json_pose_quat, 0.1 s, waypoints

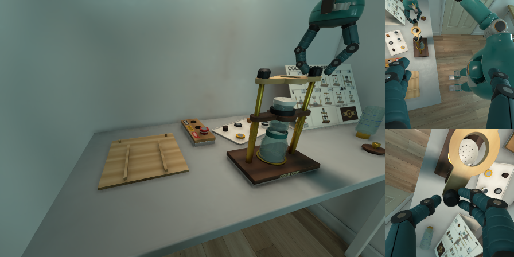R 564 -383 1031, 1 -1 -100, 81 59 0, 28, tips 0 -23 145, 12 22 147, -12 22 147. L 380 85 1381, -16 -67 -72, -98 5 17, 126, tips 0 75 145, 12 -74 147, -12 -74 147. Base. Head -9 24. Camera 199 -14 1052, 90 -14 -41, -15 -99 0
{"right": {"position": [0.564, -0.383, 1.031], "rotation": [0.004, 0.453, 0.892, -0.001], "gripper": 0.028, "thumb": [0.000, -0.023, 0.145], "index": [0.012, 0.022, 0.147], "middle": [-0.012, 0.022, 0.147]}, "left": {"position": [0.380, 0.085, 1.381], "rotation": [0.319, 0.660, -0.652, 0.195], "gripper": 0.126, "thumb": [0.000, 0.075, 0.145], "index": [0.012, -0.074, 0.147], "middle": [-0.012, -0.074, 0.147]}, "base": [0.000, 0.000, 0.000], "head": [-0.150, 0.420]}

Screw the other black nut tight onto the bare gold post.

{"right": {"position": [0.564, -0.383, 1.030], "rotation": [0.004, 0.329, 0.944, -0.001], "gripper": 0.027}, "left": {"position": [0.380, 0.086, 1.381], "rotation": [0.321, 0.656, -0.654, 0.195]}, "head": [-0.155, 0.420]}
